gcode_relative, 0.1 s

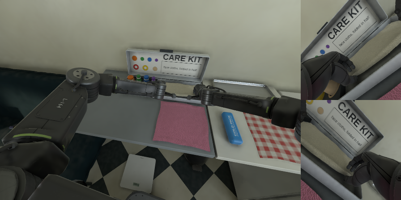R 696 -98 30, 34 3 -94, 93 10 35, 19, tips 13 23 104, 20 55 105, 5 55 105, -9 34 56, -18 33 50. L 676 103 27, 34 4 -94, -94 -10 -34, 18, tips 12 -24 105, 20 -55 105, 5 -54 105, -8 -34 56, -18 -33 50. Base. Head 16 46. Camera 133 22 512, 67 19 -72, 28 -96 0

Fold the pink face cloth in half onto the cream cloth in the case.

T1 G91 G1 X-4.5 Y-0.8 Z5.2
T2 G91 G1 X-5.8 Y-1.0 Z5.1 A0.0 B0.0 C0.0 S17.6
